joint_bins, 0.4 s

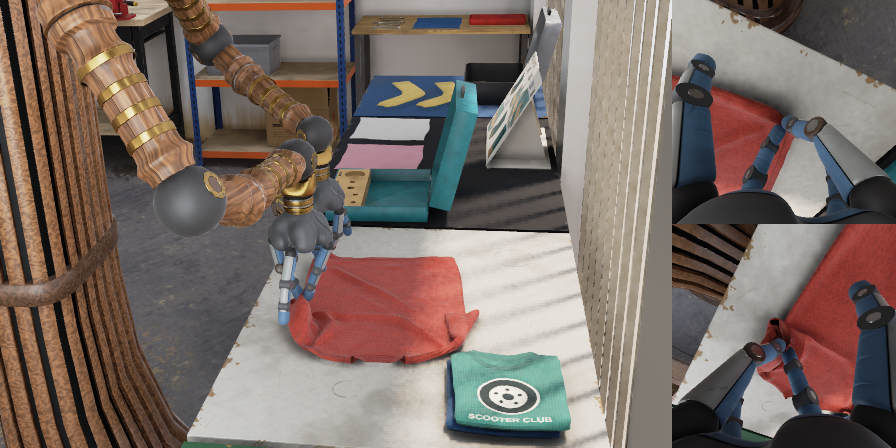R joints 37 39 -115 103 35 -85 91, 410 27 76, 0 0 -100, 99 -17 0, 0, tips 0 -10 182, 118 0 176, 0 8 183, -117 0 176. L joints 90 50 -134 109 35 -73 19, 402 310 40, 0 0 -100, -90 43 0, 0, tips 0 9 180, 122 0 175, 0 -10 179, -121 0 174. Torso joints 609. Base. Camera 716 -1584 911, -13 91 -39, 99 13 -3

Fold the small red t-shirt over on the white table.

135 135 128 145 134 117 131 0 128 128 128 127 128 128 128 128 128 128 128 128 127 130 132 132 131 124 128 0 128 128 128 125 128 129 128 128 128 131 128 130 128 128 128 128
